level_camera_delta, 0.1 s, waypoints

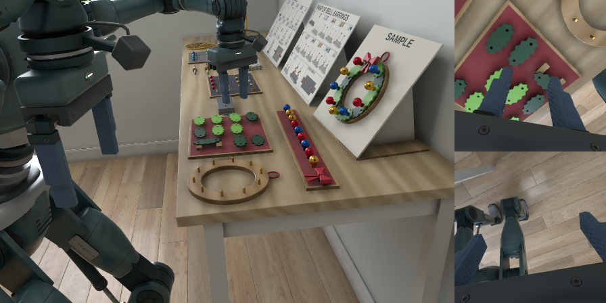R -172 207 411, 0 100 0, -11 0 -99, 110. L -2 307 947, 0 100 0, -83 0 -56, 42. Base. Camera 1253, -3 43 90, 100 7 0

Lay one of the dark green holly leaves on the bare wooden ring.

R494501493500500500500 L501522510500519500500 B499500500
